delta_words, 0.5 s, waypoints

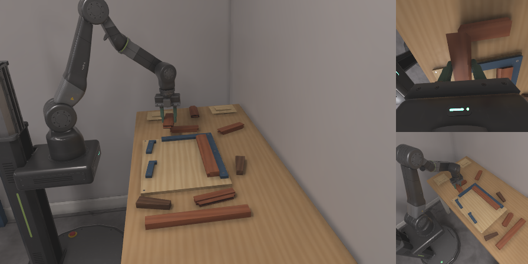R -151 568 1352, -1 100 0, 100 1 0, 44. Base. Camera 655, -1 43 91, 100 3 0

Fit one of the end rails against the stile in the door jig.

R right 30 near 58 cw 44 close 15 B500500500
